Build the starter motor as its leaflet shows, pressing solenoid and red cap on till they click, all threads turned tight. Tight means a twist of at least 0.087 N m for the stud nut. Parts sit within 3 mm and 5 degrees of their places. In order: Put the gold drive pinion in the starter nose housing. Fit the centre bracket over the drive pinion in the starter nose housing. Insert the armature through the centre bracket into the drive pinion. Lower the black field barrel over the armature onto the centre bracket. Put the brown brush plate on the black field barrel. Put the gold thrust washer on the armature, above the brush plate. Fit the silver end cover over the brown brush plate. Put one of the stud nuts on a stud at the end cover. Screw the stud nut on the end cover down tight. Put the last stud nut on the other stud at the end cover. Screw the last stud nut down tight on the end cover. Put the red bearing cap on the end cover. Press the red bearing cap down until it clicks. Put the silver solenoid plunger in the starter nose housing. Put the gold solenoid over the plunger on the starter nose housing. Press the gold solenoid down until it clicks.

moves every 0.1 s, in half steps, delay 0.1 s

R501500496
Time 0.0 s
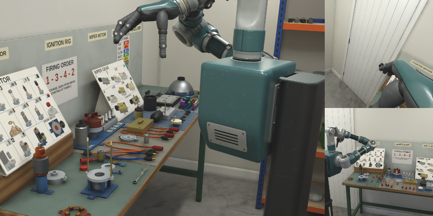C516 R488531486473590466404471498096t515488623i521606624m504606625r487607622l472604602e525527580

R501506496
R501516496e502518501
R501526496e502530501
R499524497e500530500
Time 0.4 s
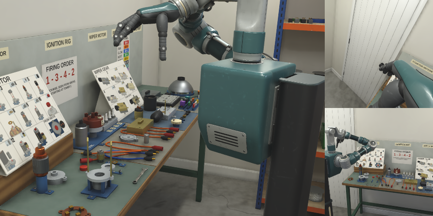C516 R488534486473590466404471498096t515488623i521606624m504606625r487607622l472604602e525530580

R501512496
hold
hold
hold
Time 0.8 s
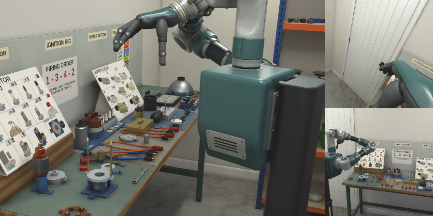C516 R488536486473590466404471498096t515488623i521606624m504606625r487607622l472604602e525531580

hold
B500500501
B500498508
B501493521
B503488536
B504484550
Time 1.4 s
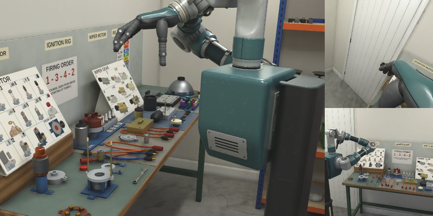C516 R488536484474590465405471494096t515488623i521606624m504606625r487607622l472604602e520532580

B505481561
B506479569
B506477573
B506477574
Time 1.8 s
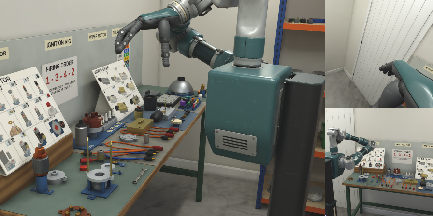C516 R491536479481590461407471477096t515488623i521606624m504606625r487607622l472604602e504532578

B506478573
R502500497 B506480567
B505482559
B503485547
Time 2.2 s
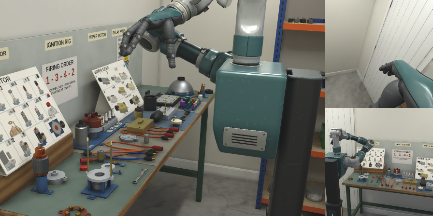C516 R496536473490590458414471458096t515488623i521606624m504606625r487607622l472604602e489532573

B502489534
B501494519
hold
hold
